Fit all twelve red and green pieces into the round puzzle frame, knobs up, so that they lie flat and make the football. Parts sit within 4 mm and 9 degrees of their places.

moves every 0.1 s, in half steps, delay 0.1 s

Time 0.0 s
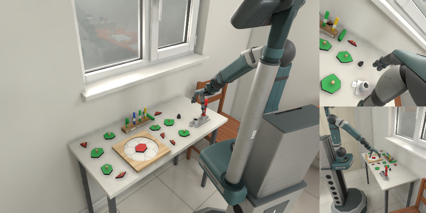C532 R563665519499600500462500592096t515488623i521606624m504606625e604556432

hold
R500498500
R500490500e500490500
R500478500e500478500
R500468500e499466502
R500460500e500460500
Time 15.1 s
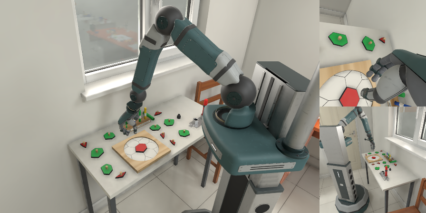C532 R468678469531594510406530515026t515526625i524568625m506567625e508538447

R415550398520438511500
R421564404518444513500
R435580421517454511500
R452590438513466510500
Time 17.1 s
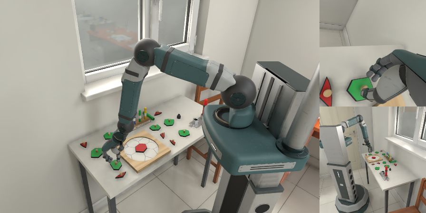C532 R452705449520598498405520524026t515526625i524568625m506567625e492563439

R503502506497504500500
R501500501500500500500
R500498500500500500500
R500500500t500506500i500495500m500496500
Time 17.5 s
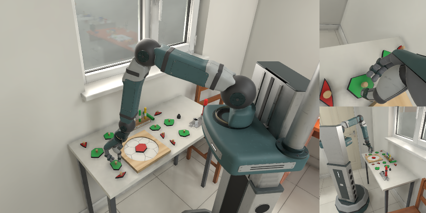C532 R453705450520598493407521531026t515526625i524568625m506567625e493563440

R500506500
R500512500m500496500
R500516500t500505500i500495500m500495500
R501518499t500505500i500495500
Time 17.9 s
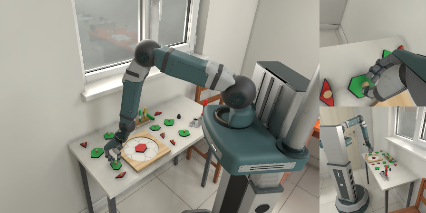C532 R452706450520598493407521531017t515531625i524563625m506563625e492564440

R503514500i500495500m500495500
R500510500t500505500i500495500m500495500
Rt500505500i500495500m500495500
Rt500500499i500495500m501500500
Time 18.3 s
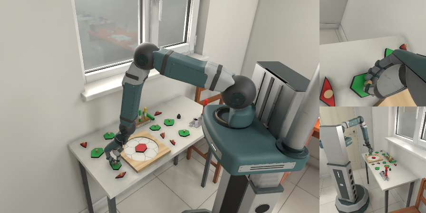C532 R453709450520598493407521531007t515536625i524558625m506558625e492567440

Rt500504498i499499499m500499499
Rt500505498
hold
R500498500
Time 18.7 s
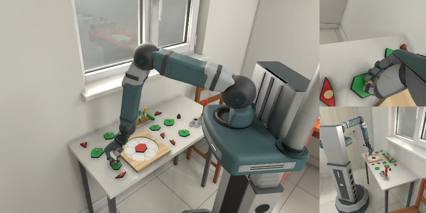C532 R453710450520598493407521531006t515536624i524556625m506557625e492567440

R501492501496508499500i500498500
R501484504492518497500
R500480508483538494500
R499482513475558491500
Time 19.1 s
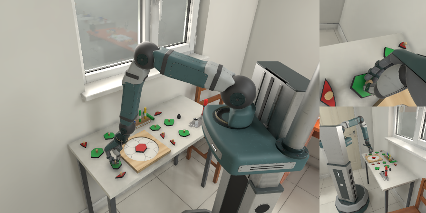C532 R453708450520597489410523536005t515537624i524557626m506558625e492566441

R499490516470572487500
R501498516472576486500
R503504511477564489500
R503508508486544491500
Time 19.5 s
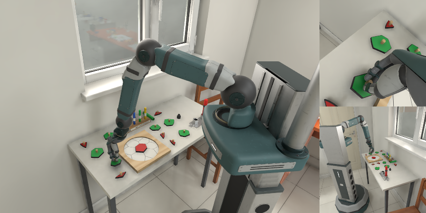C532 R452706451516591461438539568005t515537624i524557626m506558625e493564443

R501514501493522496500
R501518499
R500516497
R501514496
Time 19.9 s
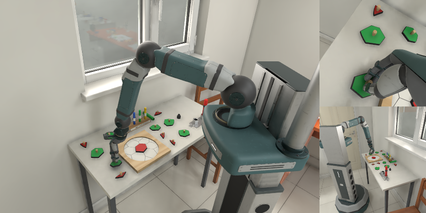C532 R453708451510587453454546576005t515537624i524556626m506558625e493567444

hold
hold
hold
Rt500503499i500500499
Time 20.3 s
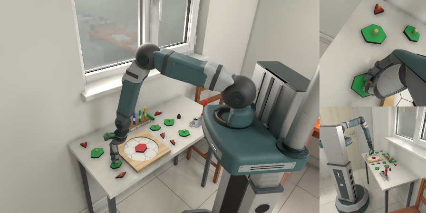C532 R453709451510588453454546576006t516535625i524556625m506557624e493568444

R500502497t500501500i500501500
R500502494t500498500i500502500m500503500
Rt500496500i500504500m500505500
R501496493t500491499i500512500m500512500
R501490493500496500500m500513501
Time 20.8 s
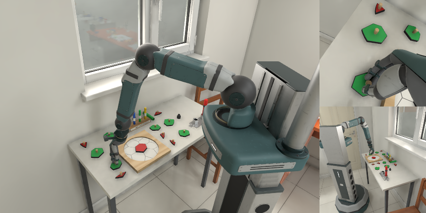C532 R453710451510587453454546576012t516532625i524559625m506559624e493568444

R500478494504488504500t500495499i500507500m500513501
R499470496508474509500m500506501
R499472496520452517500m500498501
R500482494532432524500
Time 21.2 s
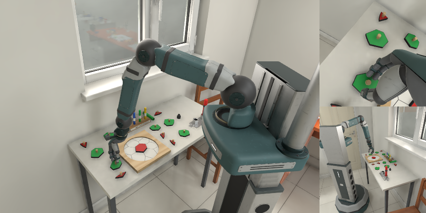C532 R453705450512590459442540571029t516526624i524568625m506572625e493564443

R500492492540426526500
R501502490540432523500
R500508492531452514500
R501510496520472509500
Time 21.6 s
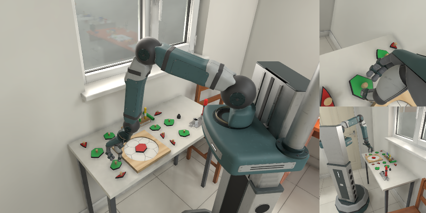C532 R453704450509599491409512540027t516526624i524568625m506568626e493562441

R500506497510486504500
hold
hold
hold
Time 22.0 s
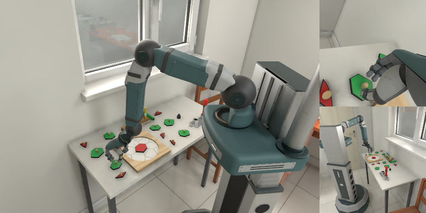C532 R453705449507600498405507532027t516526624i524568625m506568626e492564440

R501508501t499503500i500496500m500494499
R500514503
R500518503500498500500t500503500i500496500m500495500
R499518501t500503500i500495500m500496500
R499516501t500503500i500495500m500496500
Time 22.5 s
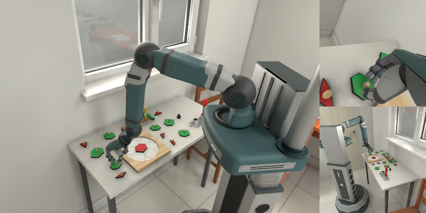C532 R453708450507600498405507531020t515528624i524564625m506563625e492566440

R500512500500500500500t500503500i500495500m500495500
Rt500503500i500495500m500496500
Rt500503500i500495500m500496500
Rt500503500i500495500m500495500
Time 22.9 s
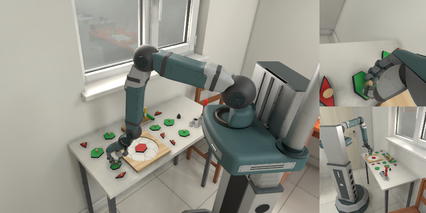C532 R453710450507600498405507531012t515531624i524558625m506558625e491569441

Rt500504500i500495500m500495500
Ri500495500m500495500
R501496501t500502499i499499499m500500499
R503482503t500503499i499499499m500500499
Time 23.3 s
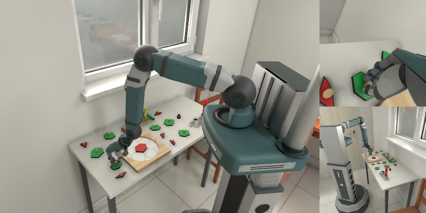C532 R453710450507600498405507531005t515533624i525554626m506554626e491569441

R507464510500502500500
R527446535500510500500
R546438564500518503500m500499499
R566450589500526503500
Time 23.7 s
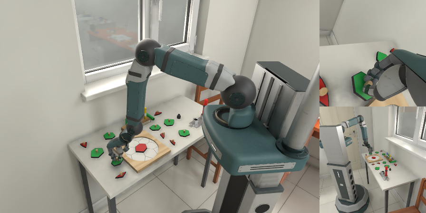C532 R455703453507600498406507534005t515534624i524554626m506554625e494562442

R579472608500532503500
R585494616501536501500
R586508618501536501500
R583520609501534501500
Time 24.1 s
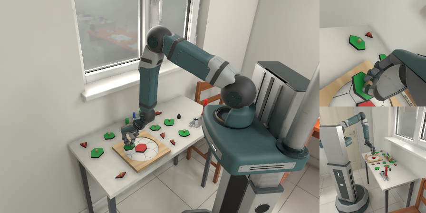C532 R470696473504600497416505554005t515534624i524554626m506554625e503555456

R573526596501528501500
R552530569501520501500
R531528543500512500500
R514516520
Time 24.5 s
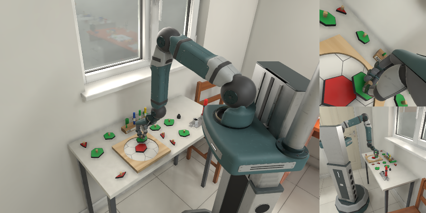C532 R484701492502600497429504570005t515534624i524554626m506554625e512560470

hold
R503500503
hold
hold
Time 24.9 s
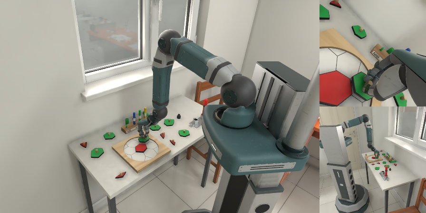C532 R486703495503600497430504572005t515534624i524554626m506554625e513562472

hold
R499502501499500499500
R496504504496500496500
R497508503
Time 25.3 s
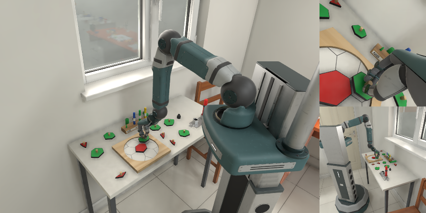C532 R486703495503600496430505572005t515534624i524554626m506554625e513562472

R499510501
R500510500
R500506500
R500504497
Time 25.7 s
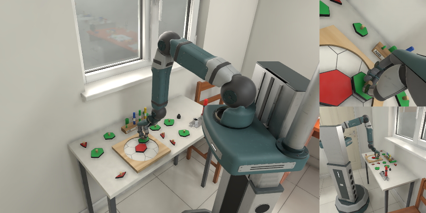C532 R485705495505600495430507572005t515534624i524554626m506554625e513563472

R499504496
R500506497
R503506500
R504506501
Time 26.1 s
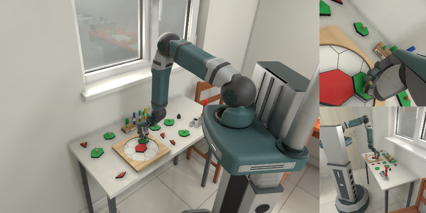C532 R485706495504600495430507572005t515534624i524554626m506554625e513564472

R504504501
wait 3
Rt500501500i500499500m500499500
R500498500t500501500i500501500m500499500
Rt500498500i500502500m500502500
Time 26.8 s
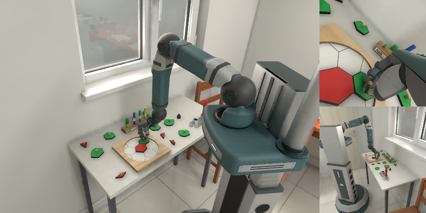C532 R486707495505600495431507572006t515534624i524554626m506554625e513565473

Rt500496500i500504500m500505500
R500496500t500490500i501513500m500513500
R501488499t500492500i500512500
R506468500t500496500m500508500
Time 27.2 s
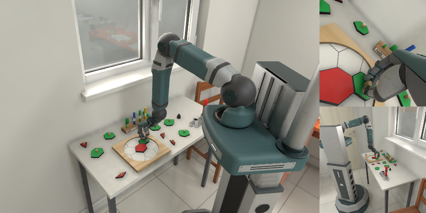C532 R486707495505600495431507572014t515530624i524559626m506560625e513565473

R516448501499502499500i499503500
R552438502496510496500t500501500
R592446505492518494500
R622476506490526493500
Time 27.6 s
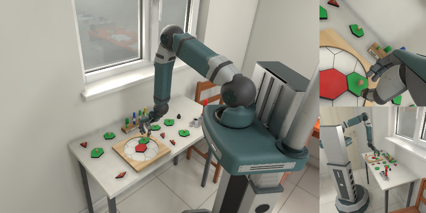C532 R491697495506600494433508574027t515526624i524568626m506567625e517555472

R634512507489530491500
R630538509490530493500
R616550509492528494500
R583546504493520496500
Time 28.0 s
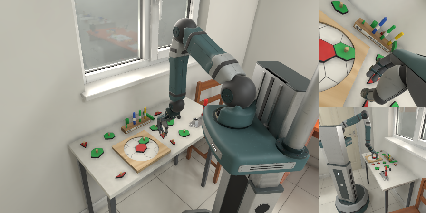C532 R516697496508599486450517585027t515526624i524568626m506567625e530553481

R549536504494512497500
R523520503499506499500
hold
R504500501
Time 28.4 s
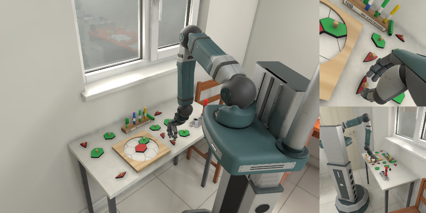C532 R528705496508598481459521589027t515526624i524568626m506567625e536559487

hold
hold
hold
R500506500t500505500i500494500m500495500
R500512500
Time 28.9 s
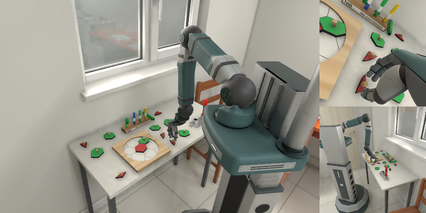C532 R529705496509598481460521589027t515526624i524568626m506567625e537560488

R500516500i500494500
R500518500t500504500i500494500m500495500
R500516500t500504500i500494500m500495500
R500510500i500494499m500495500
